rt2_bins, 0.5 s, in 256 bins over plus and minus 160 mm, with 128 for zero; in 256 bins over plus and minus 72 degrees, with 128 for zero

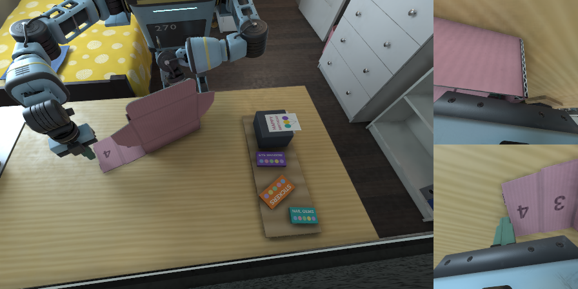R 654 -372 37, 1 1 -100, -34 94 1, 0. L 518 -9 24, 47 22 -86, -36 93 5, 14. Base. Camera 1057 -25 653, -50 12 -86, 21 98 2

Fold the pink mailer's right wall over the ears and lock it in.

0 130 123 109 128 128 128 255 128 128 128 128 128 128 223 128 128 128
